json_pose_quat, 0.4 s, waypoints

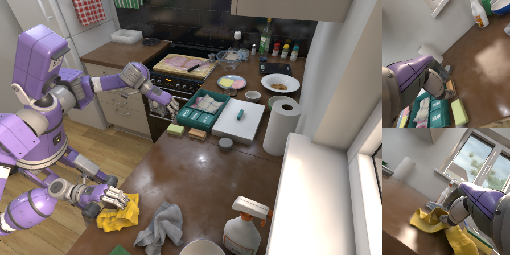R 552 -228 53, 76 7 -64, 64 6 77, 23, tips 15 28 124, 21 66 125, 4 66 125, -12 67 121. L 596 137 180, 14 15 -98, -99 9 -13, 35, tips 15 -22 124, 21 -72 126, 4 -72 125, -13 -72 122. Base. Camera 934 -534 754, -25 71 -66, 96 29 -5
{"right": {"position": [0.552, -0.228, 0.053], "rotation": [0.285, 0.612, 0.668, 0.313], "gripper": 0.023, "thumb": [0.015, 0.028, 0.124], "index": [0.021, 0.066, 0.125], "middle": [0.004, 0.066, 0.125], "ring": [-0.012, 0.067, 0.121]}, "left": {"position": [0.596, 0.137, 0.180], "rotation": [0.103, -0.674, 0.732, 0.008], "gripper": 0.035, "thumb": [0.015, -0.022, 0.124], "index": [0.021, -0.072, 0.126], "middle": [0.004, -0.072, 0.125], "ring": [-0.013, -0.072, 0.122]}, "base": [0.000, 0.000, 0.000]}

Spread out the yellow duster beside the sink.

{"right": {"position": [0.567, -0.227, 0.052], "rotation": [0.285, 0.611, 0.668, 0.313], "gripper": 0.024, "thumb": [0.015, 0.027, 0.124], "ring": [-0.012, 0.068, 0.121]}, "left": {"position": [0.590, 0.090, 0.173], "rotation": [0.154, -0.675, 0.721, 0.024]}}
